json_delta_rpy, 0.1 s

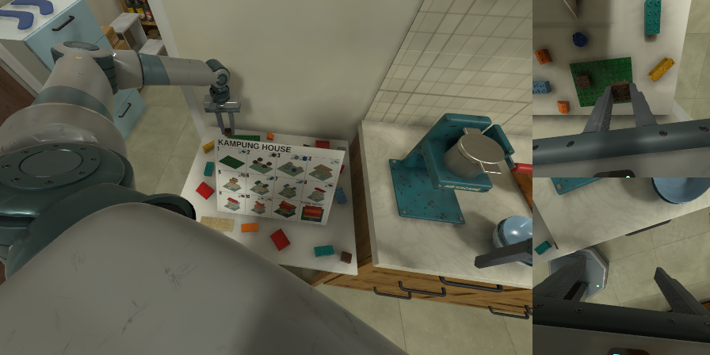R 443 -359 311, 0 0 -100, 0 -100 0, 128. L 559 540 116, 0 0 -100, -57 82 0, 31. Base. Head 34 58. Camera 112 39 799, 43 30 -85, 56 -83 0

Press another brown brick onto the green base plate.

{"left": {"position": {"x": -0.1, "y": 0.0, "z": -12.6}, "rotation": {"roll": 0.0, "pitch": 0.0, "yaw": -0.4}, "grip": 0.16}}
